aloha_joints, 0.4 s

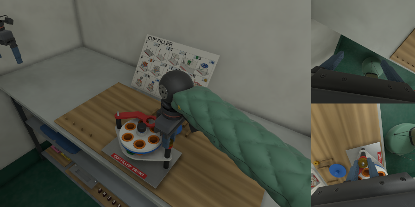R joints 118 72 -109 127 -79 91 160, 586 -369 159, 0 0 -100, -96 29 0, 25. L joints 114 64 -101 107 103 -97 43, 714 404 238, 0 0 -100, 0 -100 0, 110. Torso joints 525. Base. Camera 167 -450 647, 75 24 -62, 33 -94 4
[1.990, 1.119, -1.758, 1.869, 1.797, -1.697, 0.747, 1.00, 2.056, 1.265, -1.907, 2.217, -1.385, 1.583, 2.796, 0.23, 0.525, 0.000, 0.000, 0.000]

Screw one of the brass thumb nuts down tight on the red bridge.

[1.991, 1.119, -1.758, 1.869, 1.797, -1.697, 0.747, 1.00, 2.056, 1.264, -1.906, 2.216, -1.383, 1.585, 2.805, 0.33, 0.525, 0.000, 0.000, 0.000]
